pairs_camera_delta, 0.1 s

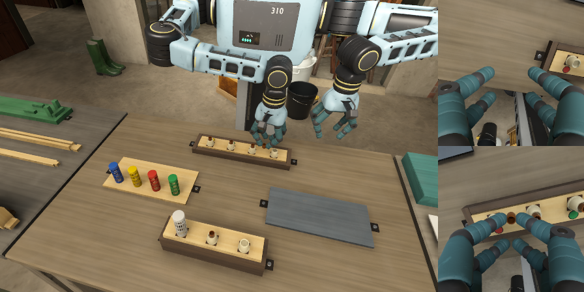R 145 -18 757, 0 72 69, -89 -31 33, 9, tips 19 -12 131, 19 13 131, -19 9 130, -19 -9 130. L 311 -45 710, 0 72 69, -100 -5 5, 39, tips 19 28 132, 19 -28 131, -19 -28 131, -19 28 131. Base. Camera 598, -1 -72 -69

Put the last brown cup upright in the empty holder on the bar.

R: position x=+36 y=-4 z=+12 rotation rx=+0.0 ry=+0.3 rz=-0.3 grip=-9 thumb thumb_x=+0 thumb_y=+3 thumb_z=-1 index index_x=+0 index_y=-5 index_z=-2 middle middle_x=+0 middle_y=+0 middle_z=+0 ring ring_x=+0 ring_y=+0 ring_z=+0 | L: position x=+10 y=+6 z=+2 rotation rx=+0.0 ry=+0.4 rz=-0.4 grip=+1 thumb thumb_x=+0 thumb_y=+0 thumb_z=+0 index index_x=+0 index_y=-1 index_z=+0 middle middle_x=+0 middle_y=+0 middle_z=+0 | base forward=+0 left=+0 turn_left=+0.0
